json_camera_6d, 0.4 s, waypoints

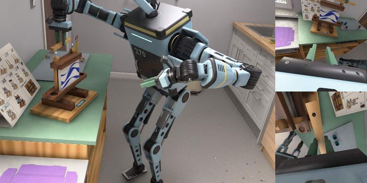R -420 -267 1506, -8 89 46, -97 -17 15, 23. L 34 -34 1222, -85 24 46, 35 -40 85, 32. Base. Camera 765, 8 -89 -45
{"right": {"position": [-0.420, -0.267, 1.506], "rotation": [-0.214, 0.431, -0.877, -0.973, -0.169, 0.155], "gripper": 0.023}, "left": {"position": [0.034, -0.034, 1.222], "rotation": [-0.390, -0.884, -0.258, 0.347, -0.401, 0.848], "gripper": 0.032}, "base": [0.000, 0.000, 0.000]}

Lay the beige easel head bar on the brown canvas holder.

{"right": {"position": [-0.371, -0.258, 1.367], "rotation": [-0.268, 0.414, -0.870, -0.960, -0.194, 0.203], "gripper": 0.000}, "left": {"position": [0.034, -0.035, 1.222], "rotation": [-0.389, -0.884, -0.258, 0.347, -0.400, 0.848], "gripper": 0.032}, "base": [0.000, 0.000, 0.000]}
